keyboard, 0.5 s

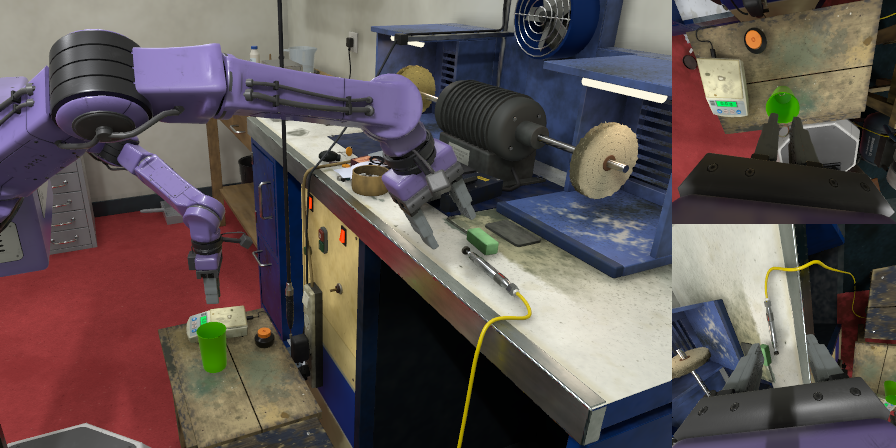R 165 342 755, 47 86 21, -79 51 -34, 60. L -288 712 1154, 1 100 0, 8 0 -100, 19. Camera 1301, 0 41 91, 100 -1 0

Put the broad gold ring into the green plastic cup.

L> a9 f21 s2 x19
